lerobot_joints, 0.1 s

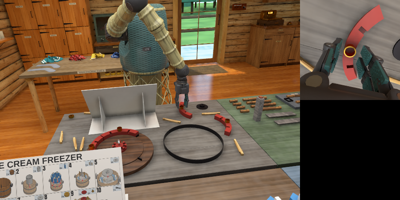R joints 117 -15 42 114 -79 -32 109, 469 191 60, 0 0 -100, -3 100 0, 44. Torso joints 745. Base. Camera 1705 -115 696, -90 7 -43, 10 99 -5
{"j1.pos": 116.8, "j2.pos": -15.0, "j3.pos": 42.3, "j4.pos": 113.7, "j5.pos": -78.8, "j6.pos": -31.6, "j7.pos": 108.6, "grip.pos": 39, "t1.pos": 745.4, "forward.pos": 0.0, "left.pos": 0.0, "turn_left.pos": 0.0}

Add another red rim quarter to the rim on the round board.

{"j1.pos": 115.2, "j2.pos": -14.1, "j3.pos": 42.8, "j4.pos": 113.4, "j5.pos": -80.9, "j6.pos": -33.1, "j7.pos": 109.6, "grip.pos": 39, "t1.pos": 745.8, "forward.pos": 0.0, "left.pos": 0.0, "turn_left.pos": 0.0}
